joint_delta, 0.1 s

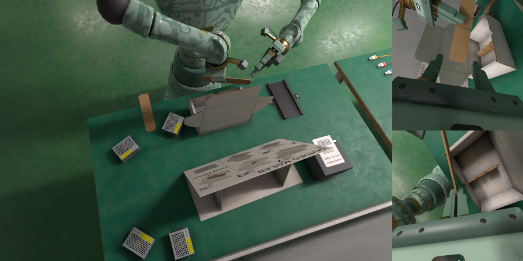R joints 108 21 -117 100 -86 64 -18, 425 -28 985, -12 25 -96, 92 -33 -20, 2. L joints 17 56 -42 120 -74 18 -148, 424 112 985, 47 -86 -18, -26 6 -96, 58. Torso joints 365. Base. Camera 946 -296 1737, -41 14 -90, 27 96 3

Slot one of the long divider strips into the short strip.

R490499484485472481450501 L609575392536400443741500
